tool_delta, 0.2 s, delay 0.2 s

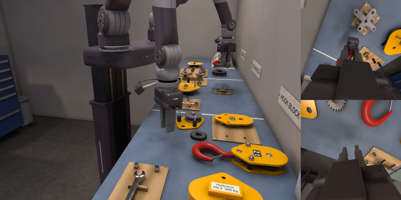R 50 318 634, 1 100 0, 40 0 -92, 25. L 447 253 1321, 1 100 -1, -98 1 -20, 20. Base. Camera 1301, -1 34 94, 100 2 0

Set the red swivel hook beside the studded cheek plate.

R434574504499499468500 L563568498500499465480 B500500500
